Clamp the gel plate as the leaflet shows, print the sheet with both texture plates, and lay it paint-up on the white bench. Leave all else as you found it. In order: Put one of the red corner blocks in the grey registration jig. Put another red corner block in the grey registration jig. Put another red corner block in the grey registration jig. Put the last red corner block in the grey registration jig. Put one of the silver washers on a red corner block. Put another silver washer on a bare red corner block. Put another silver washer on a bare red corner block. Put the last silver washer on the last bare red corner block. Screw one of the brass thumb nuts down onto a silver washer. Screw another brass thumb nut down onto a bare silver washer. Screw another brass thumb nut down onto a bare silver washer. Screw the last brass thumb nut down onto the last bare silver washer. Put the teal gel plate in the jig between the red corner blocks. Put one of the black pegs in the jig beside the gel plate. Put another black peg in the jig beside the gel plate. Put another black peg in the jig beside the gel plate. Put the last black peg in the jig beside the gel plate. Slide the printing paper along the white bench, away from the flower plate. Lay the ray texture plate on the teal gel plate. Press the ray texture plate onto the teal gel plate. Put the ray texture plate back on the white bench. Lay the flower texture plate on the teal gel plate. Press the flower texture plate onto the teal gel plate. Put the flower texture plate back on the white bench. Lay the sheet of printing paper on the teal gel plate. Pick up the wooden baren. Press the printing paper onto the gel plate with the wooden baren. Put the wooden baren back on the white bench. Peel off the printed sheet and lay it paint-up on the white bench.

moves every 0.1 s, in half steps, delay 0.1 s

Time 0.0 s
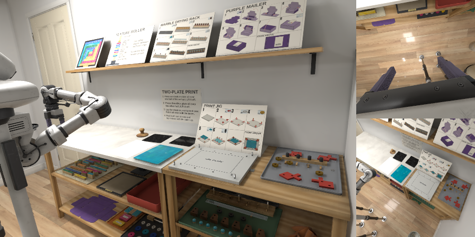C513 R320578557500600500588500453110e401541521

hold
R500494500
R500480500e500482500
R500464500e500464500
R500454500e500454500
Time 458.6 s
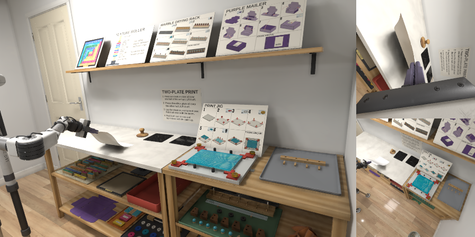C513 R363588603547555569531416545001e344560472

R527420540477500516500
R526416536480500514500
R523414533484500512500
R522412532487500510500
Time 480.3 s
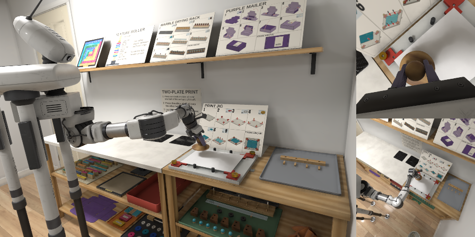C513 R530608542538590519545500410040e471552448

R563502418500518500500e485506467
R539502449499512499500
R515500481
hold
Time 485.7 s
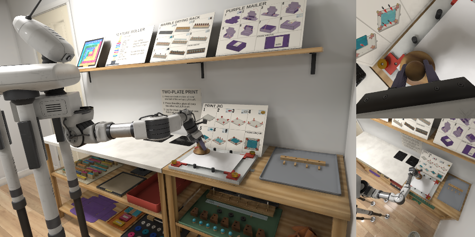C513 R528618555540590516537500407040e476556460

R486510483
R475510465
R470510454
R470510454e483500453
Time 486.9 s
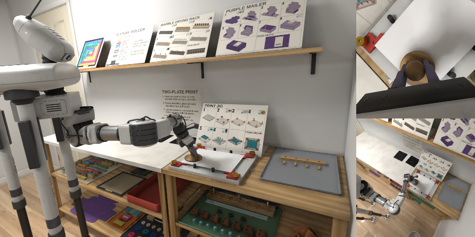C513 R514618531540590516537500407040e464554435

R540508464e489506483
R546508467e493506490
R546510467e495510491
R547510469e496510493
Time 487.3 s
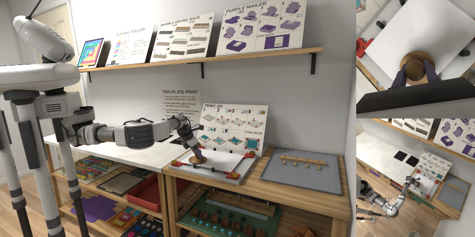C513 R522618524540590516537500407040e462555432

R547510469e496508493
R546510467e496510493
R546510467e497512494
R546510467e500506500
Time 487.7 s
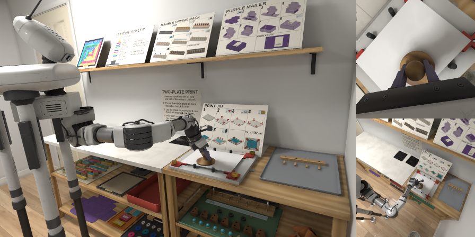C513 R533618517540590516537500407040e462556431

R546510470
R545510468
R547510469
R546510467
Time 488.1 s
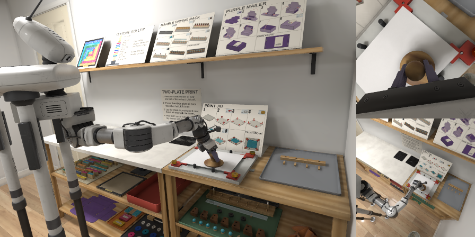C513 R541618511540590516537500407040e462557431

R547512469
R547512469
R545512468e508508509
R542512471e507506510
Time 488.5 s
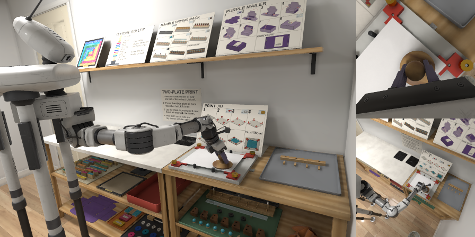C513 R551618505540590516537500407040e463559433

R529512481
hold
hold
hold
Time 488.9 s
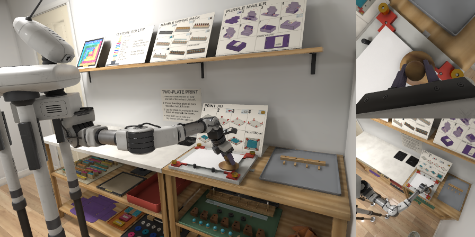C513 R556618502540590516537500407040e464559433

R501484499
R499456501
R484438521500496500500e499466501
R465438547500492500500e500460506
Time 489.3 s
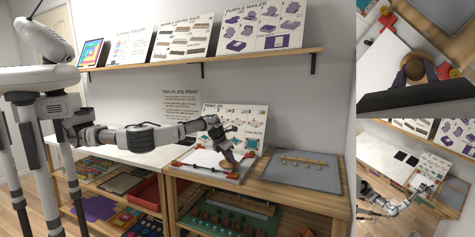C513 R555612502539591516537501407040e463555433

R449460571500488500500e503472509
R437486585500484500500e507486513
R431498590500482500500e510494516
R430500592501482501500e514494523
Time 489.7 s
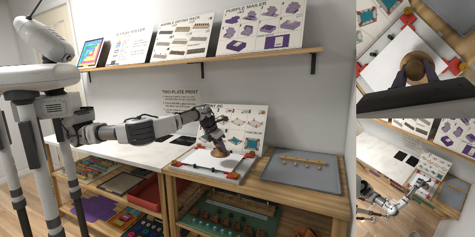C513 R542605520538590520548500412040e465551436

R431500593501484501500e516492529
R433500592500484500500e519494534
R431500590500484500500e520494539
R430500592500484500500e520494541
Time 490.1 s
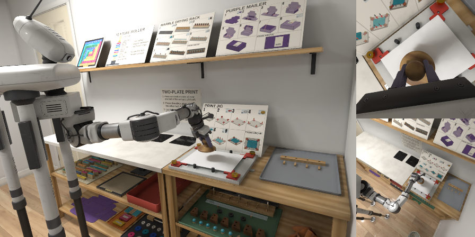C513 R527606540535591525558500418040e469550443

R430500592500482500500e522498546
R431500590500482500500e523500553
R431500590501484501500e521494557
R431502590501484501500e520494558
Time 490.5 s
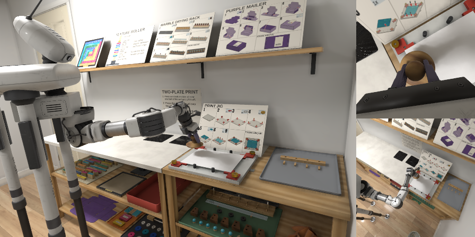C513 R514606557532591528566500425040e473549454

R431500590500484500500e520498564
R430500592500484500500e518498571
R430500592500484500500e515498574
R431500590500482500500e512500577
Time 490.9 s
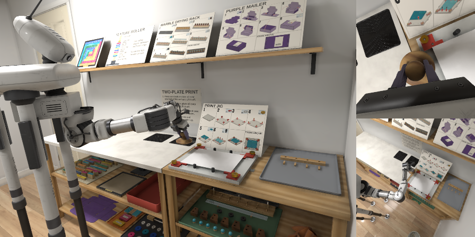C513 R499606576528591532575500433040e477548469

R433500589501482501500e510502579
R430500589501484501500e505500581
R430500589500484500500
R431500590501484499500
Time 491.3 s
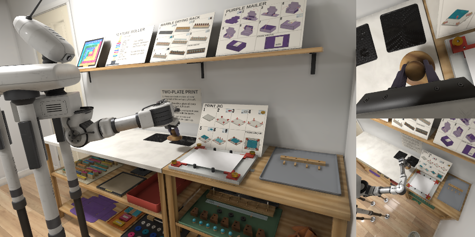C513 R483606598523591535583501445040e478548487

R431500590501484499500e492504590
R430500589500484500500e488502586
R430500589500482500500e482504589
R431502590500482500500e477506591
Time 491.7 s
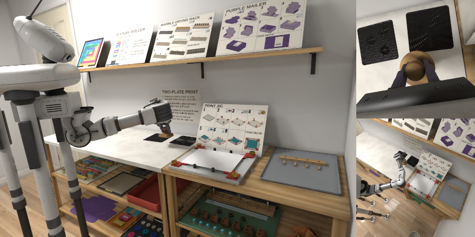C513 R470606615519591537589500453040e476549506

R431500590500484500500e471506591
R432500588501484499500e468510586
R432500588503484500500e463510585
R433500589501484501500e456508587
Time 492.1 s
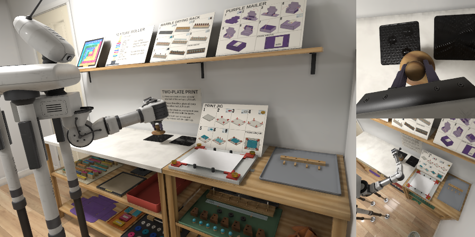C513 R455607634515591540594500465040e469551526

R431500590500484500500e449508585
R430502589501484499500e443510585
R430500589501484499500
R432500588500484500500
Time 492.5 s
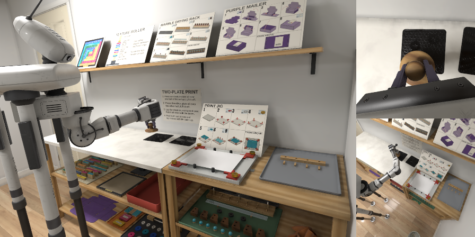C513 R438607656509591541598500478040e456554544

R433500589500484500500
R433502589501484499500e409514579
R431500590501484499500e394510574
R436500583501484499500e384508570
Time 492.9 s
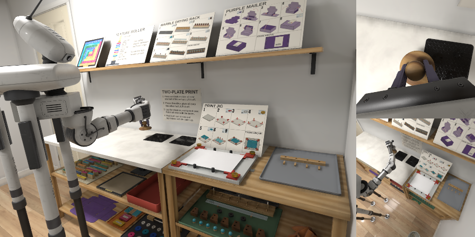C513 R423607675504591542600501490040e436557561

R461500551
hold
R504498502
hold
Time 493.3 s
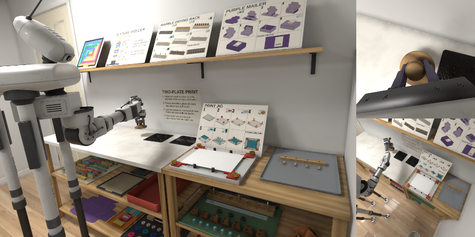C513 R418607682502590543600500494040e426558567

hold
hold
hold
hold
hold
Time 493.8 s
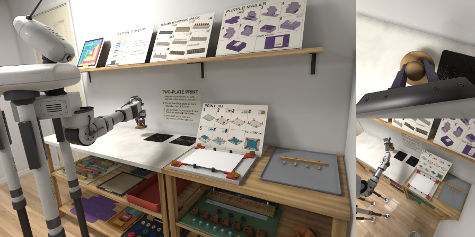C513 R418607682502590543600500494040e426558567

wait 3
R503530500
R506562500
R506578500
R504570502
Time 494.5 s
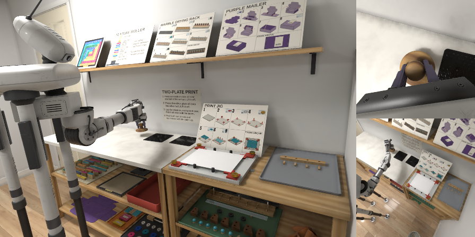C513 R419617682502591542600500494040e426564567

R500552500
R500530500
R501514499
R501510499
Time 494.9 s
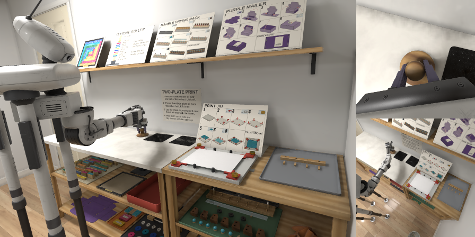C513 R419624682502590543600500494040e426567567

R501510499497500500500
hold
hold
R501514499
R501516499
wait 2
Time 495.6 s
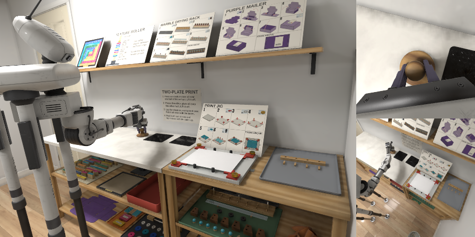C513 R419624682502590543600500494040e425567567

R501516499497500500525
hold
hold
R501516499
hold
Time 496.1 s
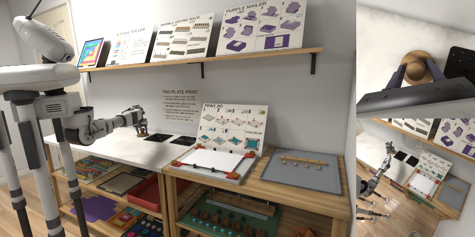C513 R419625682503591542600500494065e425568567

hold
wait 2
R500484486
R498454474e546466478
R499432470501500501500e553454474
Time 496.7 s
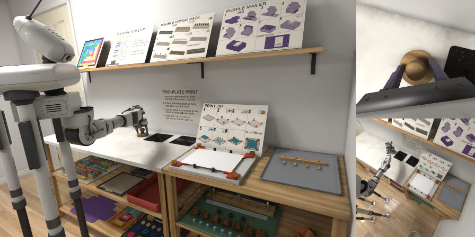C513 R419623680503591542600500494065e429565565

R498430469
R499432470
R498436474
R499460482
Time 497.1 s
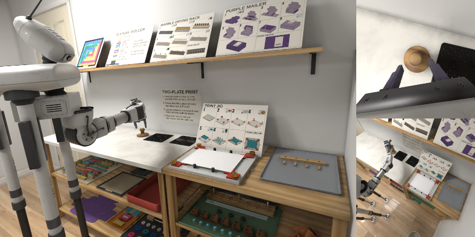C513 R419606673503591542600500494065e438557560

R499486493
hold
hold
hold
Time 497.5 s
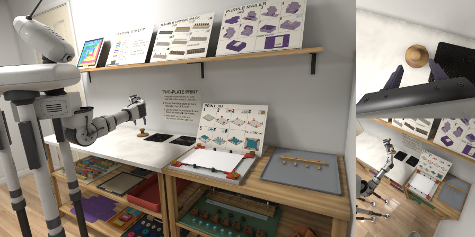C513 R419604673502591542600500494065e439556560

B501495500
B502487500
B504478499
B505471499
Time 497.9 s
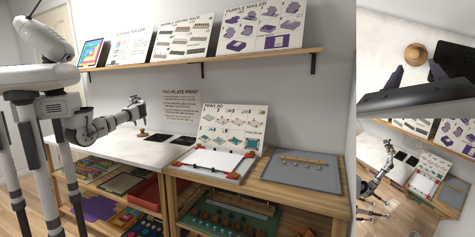C513 R421605668502591542600500494065e440556555

B506466499
B506464499
B506463499
B506466499
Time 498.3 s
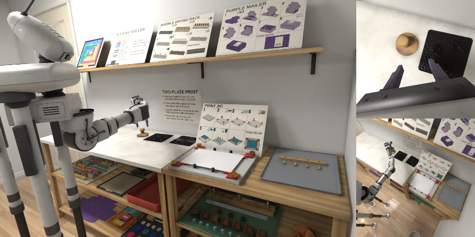C513 R428604651502591542600500494065e446556540

B505471499
B504478499
B502486500
B501494500
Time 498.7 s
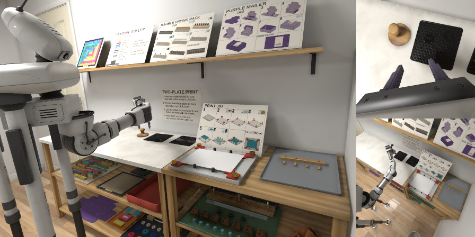C513 R431604643502591542600500494065e450556531

hold
hold
hold
hold
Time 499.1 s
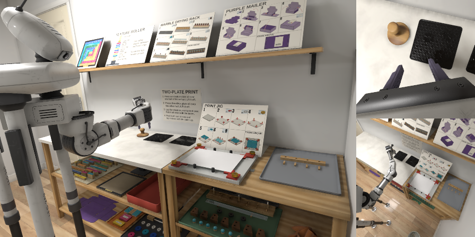C513 R431604643503591542600500494065e450556531

R529504464493506496460
R560510426486514488460
R577512410483518485460e559476449
R573512411483518488500e552474450
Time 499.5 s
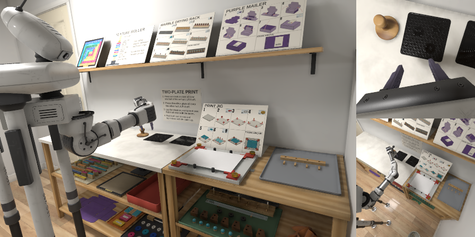C513 R441606631512593535599493486059e459553524

R573512411482518487460
R573514408482518487469
R573512408482518487500e539482454
R573512408482518487500e535480456
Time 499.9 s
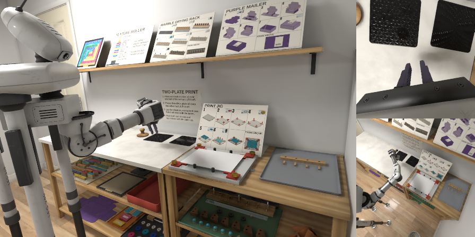C513 R456609612524595521595481475013e468549513

R571512410482518487500e532484455
R573512411482518487500e529486455
R574510410482518487500e526482455
R573510408482516487500e525482454
